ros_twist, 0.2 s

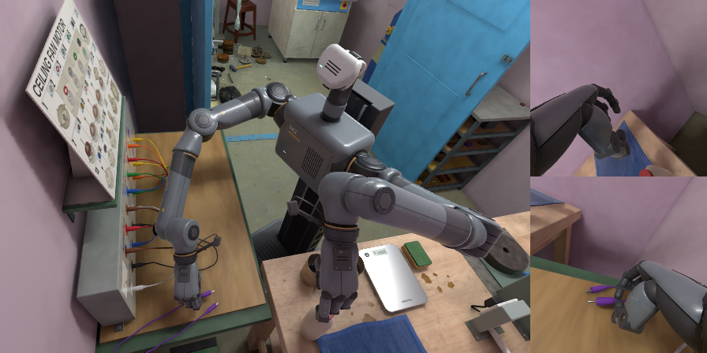R 614 147 37, -11 21 -97, 65 76 9, 0, tips 17 34 107, 24 50 109, 6 44 68, -13 41 59. L 471 387 383, 3 15 -99, -61 -78 -13, 18, tips 18 -22 107, 26 -70 109, 6 -44 75, -13 -40 67. Base. Camera 754 423 951, -50 -45 -74, -78 61 16

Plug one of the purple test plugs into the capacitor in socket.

right_twist: {linear: {x: -0.013, y: -0.002, z: 0.028}, angular: {x: -0.25, y: -0.13, z: 0.13}}
right_gripper: {position: 0.000}
right_thumb: {thumb_x: 0.000, thumb_y: 0.000, thumb_z: 0.000}
right_index: {index_x: 0.000, index_y: 0.000, index_z: 0.000}
right_middle: {middle_x: 0.000, middle_y: 0.000, middle_z: 0.000}
right_ring: {ring_x: 0.000, ring_y: 0.000, ring_z: 0.000}
left_twist: {linear: {x: 0.000, y: 0.000, z: 0.000}, angular: {x: 0.00, y: 0.00, z: 0.00}}
left_gripper: {position: 0.019}
left_thumb: {thumb_x: 0.000, thumb_y: 0.000, thumb_z: 0.000}
left_index: {index_x: 0.000, index_y: 0.000, index_z: 0.000}
left_middle: {middle_x: 0.000, middle_y: 0.000, middle_z: 0.000}
left_ring: {ring_x: 0.000, ring_y: 0.000, ring_z: 0.000}
cmd_vel: {linear: {x: 0.000, y: 0.000}, angular: {z: 0.00}}
